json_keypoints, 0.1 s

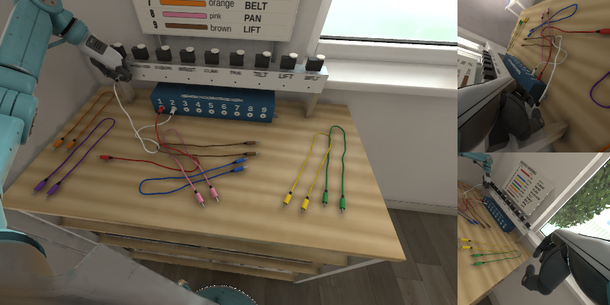R 437 -302 254, 23 22 -95, 76 57 31, 10, tips 18 29 107, 18 64 108, 6 43 74. L 561 551 110, 29 23 -93, -20 96 18, 0, tips 20 -36 107, 19 -56 108, 7 -45 63. Base. Camera 181 29 451, 56 23 -79, 38 -92 0
{"right": {"points": [409.8, -327.7, 368.3, 425.9, -310.3, 249.8, 448.3, -293.3, 259.0], "thumb": [17.5, 29.2, 106.6], "index": [17.8, 64.2, 107.5], "middle": [6.1, 43.4, 74.2]}, "left": {"points": [527.3, 524.2, 221.5, 559.5, 561.1, 111.5, 563.4, 541.8, 108.0], "thumb": [19.6, -35.7, 106.6], "index": [18.5, -56.3, 107.9], "middle": [6.8, -44.9, 62.7]}, "base": [0.0, 0.0, 0.000]}

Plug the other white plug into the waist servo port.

{"right": {"points": [409.9, -327.8, 368.2, 426.0, -310.4, 249.7, 448.4, -293.4, 258.9], "thumb": [17.6, 29.0, 106.7], "index": [17.7, 64.3, 107.6], "middle": [6.0, 44.2, 74.3]}, "left": {"points": [532.3, 528.0, 223.2, 565.7, 564.8, 113.5, 569.7, 545.1, 110.0], "thumb": [21.1, -55.0, 94.5], "index": [23.6, -37.1, 93.7], "middle": [6.7, -44.9, 62.6]}}
